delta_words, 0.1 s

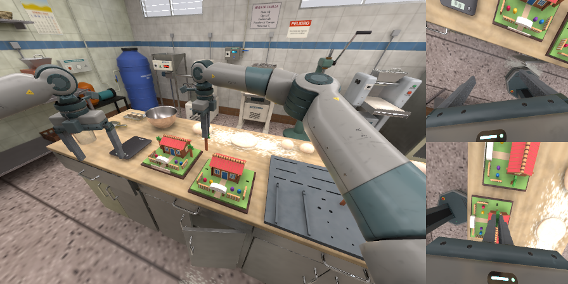R -32 345 550, 0 100 -1, 37 1 93, 8. L -408 342 396, 0 100 0, 100 0 9, 128. Base. Camera 594, 0 58 82, 100 0 0

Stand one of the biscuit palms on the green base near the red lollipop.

R left 9 down 61 away 3 tipaway 0 close 2 L right 1 tipaway 0 B500500500
